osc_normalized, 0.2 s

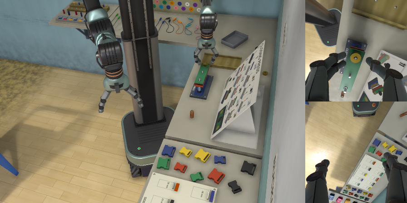R 619 -170 322, 0 0 -100, 0 100 0, 126, tips 0 -75 146, 12 74 147, -12 74 147. L 186 305 128, 0 0 -100, 29 96 0, 47, tips 0 32 146, 12 -31 146, -12 -32 146. Base. Camera 1468 -152 1102, -73 9 -68, 19 98 -8

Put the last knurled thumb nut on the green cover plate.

[0.000, 0.000, 0.000, 0.000, 0.000, 0.000, -1.00, 0.000, 0.000, 0.000, 0.000, 0.000, 0.000, 0.000, 0.000, 0.000, -0.004, 0.013, 0.055, 0.000, 0.001, 0.082, 0.26, 0.000, 0.000, 0.000, 0.000, 0.000, 0.000, 0.000, 0.000, 0.000, 0.000, 0.000, 0.000]
